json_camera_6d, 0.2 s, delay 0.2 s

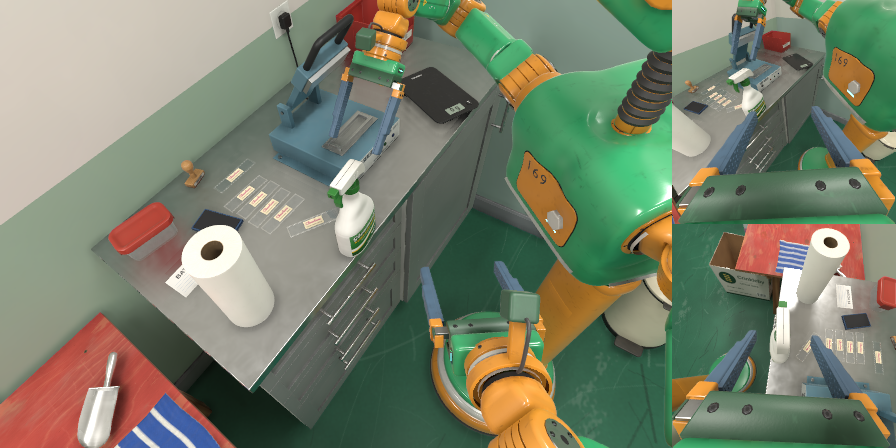R 35 -150 690, -28 89 36, -82 -41 40, 80. L 160 64 488, 5 -48 87, 99 -9 -10, 80. Camera 746, -12 -58 -81
{"right": {"position": [0.035, -0.150, 0.690], "rotation": [-0.501, 0.180, -0.846, -0.819, -0.414, 0.397], "gripper": 0.080}, "left": {"position": [0.160, 0.064, 0.488], "rotation": [-0.130, -0.871, -0.474, 0.991, -0.092, -0.102], "gripper": 0.080}}

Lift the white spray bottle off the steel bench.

{"right": {"position": [0.033, -0.144, 0.692], "rotation": [-0.501, 0.205, -0.841, -0.824, -0.410, 0.391], "gripper": 0.080}, "left": {"position": [0.159, 0.064, 0.488], "rotation": [-0.129, -0.871, -0.475, 0.991, -0.091, -0.101], "gripper": 0.080}}
